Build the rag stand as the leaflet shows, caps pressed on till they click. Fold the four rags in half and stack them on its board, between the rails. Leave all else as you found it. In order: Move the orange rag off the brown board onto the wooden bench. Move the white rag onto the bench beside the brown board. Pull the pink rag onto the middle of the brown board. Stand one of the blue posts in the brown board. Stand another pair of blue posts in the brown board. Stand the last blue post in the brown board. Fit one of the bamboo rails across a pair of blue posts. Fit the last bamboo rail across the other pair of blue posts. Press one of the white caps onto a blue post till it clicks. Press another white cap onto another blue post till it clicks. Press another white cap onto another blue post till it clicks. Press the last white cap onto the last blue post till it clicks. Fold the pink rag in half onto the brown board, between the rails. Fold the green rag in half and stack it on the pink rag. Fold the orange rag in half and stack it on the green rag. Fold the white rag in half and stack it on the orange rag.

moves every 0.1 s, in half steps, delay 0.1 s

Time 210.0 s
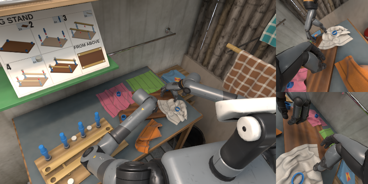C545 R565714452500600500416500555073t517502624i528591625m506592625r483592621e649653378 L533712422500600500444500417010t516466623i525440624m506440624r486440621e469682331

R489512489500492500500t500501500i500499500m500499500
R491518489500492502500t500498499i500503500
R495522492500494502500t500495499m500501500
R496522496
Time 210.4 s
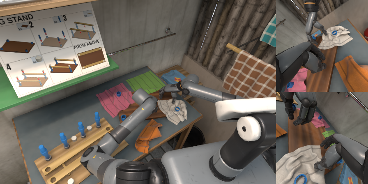C545 R563717449500600500413500550068t517505624i527589625m506590625r483592621e648654378 L533712422500600500444500417010t516466623i525440624m506440624r486440621e469682331

R498520498
R500518498
R500514500
R500508500
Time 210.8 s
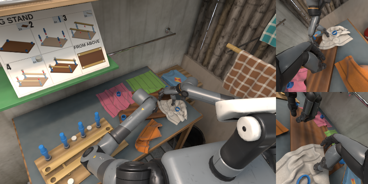C545 R563722449499600500413500549072t517503624i528591625m506591625r483592621e648657377 L533712422500600500444500417010t516466623i525440624m506440624r486440621e469682331

R500504500
hold
hold
hold
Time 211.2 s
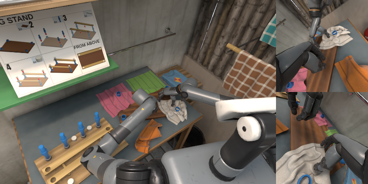C545 R563723449499600500413499549072t517503624i528591625m506591625r483592621e647657377 L533712422500600500444500417010t516466623i525440624m506440624r486440621e469682331

hold
hold
hold
R500498498
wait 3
R500502500
R500504500
R500504500
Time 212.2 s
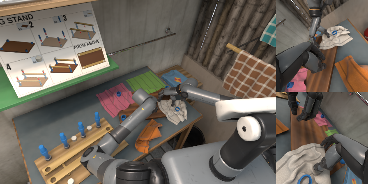C545 R563723448499600500413499549072t517503624i528591625m506591625r483592621e647657377 L533712422500600500444500417010t516466623i525440624m506440624r486440621e469682331

R500504500
R500504500
R500504500
R500504500
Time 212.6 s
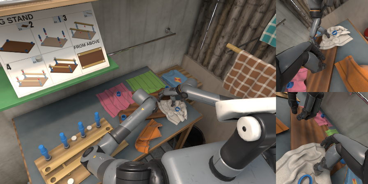C545 R563724449499600500413499549072t517503624i528591625m506591625r483592621e647658377 L533712422500600500444500417010t516466623i525440624m506440624r486440621e469682331

R500504498
R500504498
R500504500
hold
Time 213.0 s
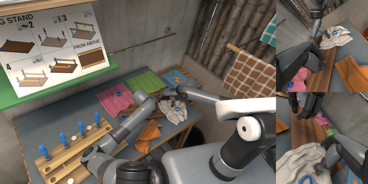C545 R563724448499600500413499549072t517503624i528591625m506591625r483592621e647658377 L533712422500600500444500417010t516466623i525440624m506440624r486440621e469682331

hold
Rt500503500i500498500m500497500r500498500
R500504500t500506500i500495500m500495500r500496500
hold
R500506500t500506500i500495500m500495500r500496500
Rt500506500i500495500m500495500r500496500
Ri500495500m500495500r500496500
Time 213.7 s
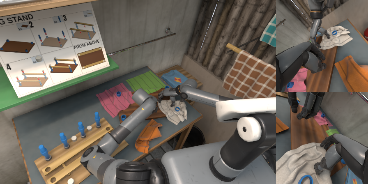C545 R562725449499600500413499549066t517505623i527586625m506588624r484588621e647658377 L533712422500600500444500417010t516466623i525440624m506440624r486440621e469682331

Rt500506500i500495500m500495500r500495500
Rt500506500i500495500m500495500r500496500
Ri500495500m500495500r500495500
Rt501506500i500495500m500495500r500495500
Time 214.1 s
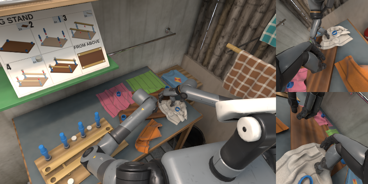C545 R562725449499600500413499549059t516507623i527582625m506584624r484582621e647658377 L533712422500600500444500417010t516466623i525440624m506440624r486440621e469682331

Rt501506500i500495500m500495500r500495500
Ri500495500m500495500r500494500
R502508498t500506500i499495500m500495500r501494500
Ri499495500m500495500r501494499
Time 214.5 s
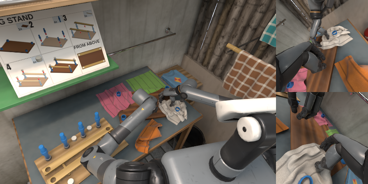C545 R562724449499600500413499549052t517511623i526578625m506579625r485575621e647658377 L533712422500600500444500417010t516466623i525440624m506440624r486440621e469682331

Rt500506500i499494500m500495500r501494499
Rt501506500m500495500r500494500
Rt501506500i500498499m500495500
R504508498t501506500m500495500r500495500
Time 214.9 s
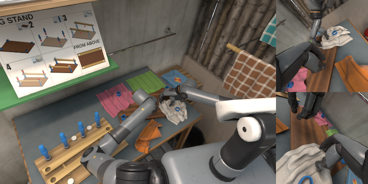C545 R562724449499600500413499549046t516513623i526577625m506574625r486568621e647658377 L533712422500600500444500417010t516466623i525440624m506440624r486440621e469682331

Rm500495500r500495500
R502506500t500506500m500495500r500495500
Rt500506500i500501500m500494500r500495500
Rt500506500m500494500r500495500
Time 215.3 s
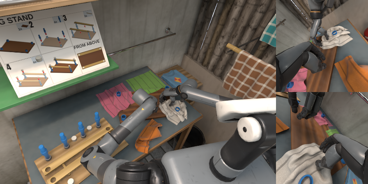C545 R563724448499600500413499549040t517516624i526575624m506570625r486562621e647658377 L533712422500600500444500417010t516466623i525440624m506440624r486440621e469682331

Rt500507500m500494500r500495500
R502508500t500507500m500494499r500495500
Rt500507500m500493499r500495500
Rt500503499m500494499r500494500
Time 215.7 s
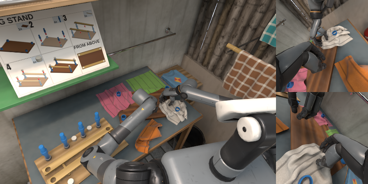C545 R562724449499600500413499549035t516519624i526576624m506565625r487556621e647658377 L533712422500600500444500417010t516466623i525440624m506440624r486440621e469682331

Rm500495500r500494500
R500506500m500495500r500495500
Rm500495500
R500506500m500495500
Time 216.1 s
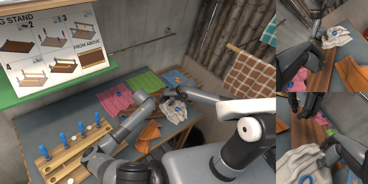C545 R563724448500600500413500549030t516520623i526576624m506558625r487549621e647658377 L533712422500600500444500417010t516466623i525440624m506440624r486440621e469682331

Rm500494499
Rt501506500i500498500m500498499r499509500
Rt502518497i499492499m500496498r499512500
Rt503529492i499485497m500494496
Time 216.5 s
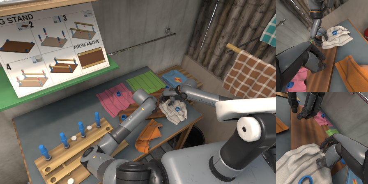C545 R562725449499600500413499549027t516521623i526576624m506553624r487549621e647658377 L533712422500600500444500417010t516466623i525440624m506440624r486440621e469682331

Rt503532489i499484496m500492496r500503500
Rt502521492i499488498m500493498r500499500
Ri499493499m500492498r500497500
Rt501516494i500494499m500491497r500497500
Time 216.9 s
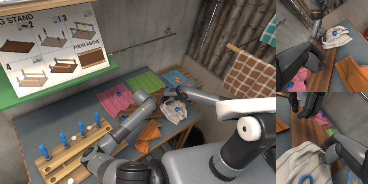C545 R563725448499600500413500549000t519541619i525560622m506551623r486558621e647658377 L533712422500600500444500417010t516466623i525440624m506440624r486440621e469682331

Rt501517493i499493498m500489496r500496500
R500500500t501518493m500488496r500496500
R502494498i499492497
R504486498t501519492r500497500
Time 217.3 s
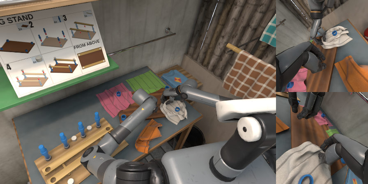C545 R563724448499600500413499549000t519542620i525559622m506550625r487554621e647658377 L533712422500600500444500417010t516466623i525440624m506440624r486440621e469682331

R506474494t501519491i499491497r500497500
R510462493500500498500
R515458491
R517460487
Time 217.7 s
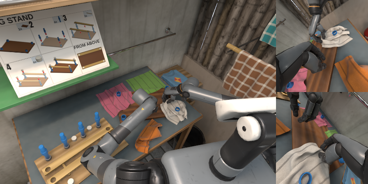C545 R564719447500600500413500549000t519543620i525559622m506550626r487550621e650656376 L533713423500600500444500417010t516466623i525440624m506440624r486440621e469682331

R521466485
R525470484
R529474480
R531478478
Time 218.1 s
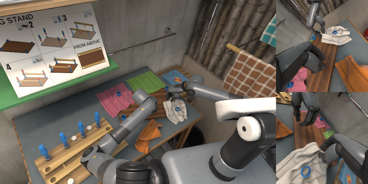C545 R569712444500600500413500549000t519543620i525559623m506550626r487550621e656652374 L533712422500600500444500417010t516466623i525440624m506440624r486440621e469682331

R531482478
R531486478498500498500
R533490478496500494500
R535498478495500492500
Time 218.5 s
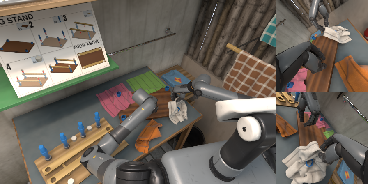C545 R576708439501600500413501549000t519543620i525559623m506550626r487550621e663648369 L533712422500600500444500417010t516466623i525440624m506440624r486440621e469682331

R535506478493500490500
R533510480493500488500
R529512482493500488500t501519492
R525512486495500490500
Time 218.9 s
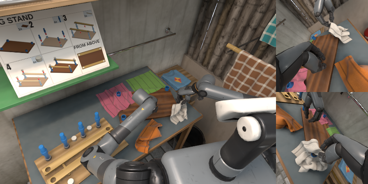C545 R584708435508600496413509549000t519544620i525559623m506550626r487550621e666644367 L533713422500600500444500417010t516466623i525440624m506440624r486440621e469682331

R519508489495500492500m500488493r500499500
R515504491496500494500t501518491i499489496
R510502495498500496500t501518491
hold
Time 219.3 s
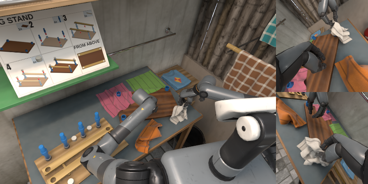C545 R588711432515599492414517548000t519545620i525560623m506551627r487549621e667643366 L533713423500600500444500417010t516466623i525440624m506440624r486440621e469682330

R506498500 L502498498
hold
hold
hold
